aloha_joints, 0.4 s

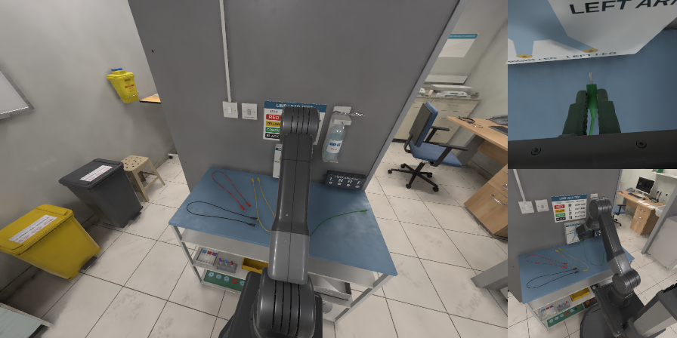R joints -8 55 77 -4 24 7, 721 25 73, 41 3 -91, 8 -100 0, 11. Torso joints 501. Base. Camera -84 27 737, 76 24 -60, 31 -95 0
[-0.146, 0.957, 1.336, -0.075, 0.422, 0.128, 0.10, 0.501, 0.000, 0.000, 0.000]

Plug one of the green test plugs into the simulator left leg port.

[-0.144, 0.967, 1.327, -0.078, 0.414, 0.130, 0.00, 0.501, 0.000, 0.000, 0.000]
